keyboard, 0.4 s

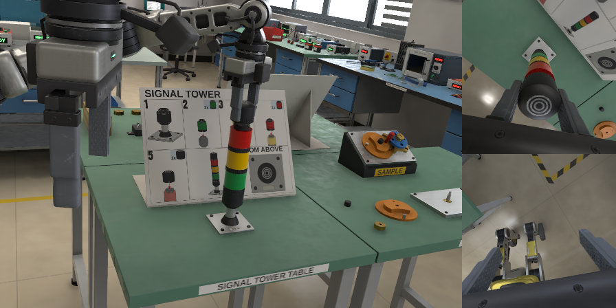R -120 178 408, 0 100 0, 5 0 -100, 110. L 56 263 972, 0 100 0, 58 0 82, 48. Base. Camera 539, 4 35 94, 99 -11 0

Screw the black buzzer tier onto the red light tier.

L> f12 x6
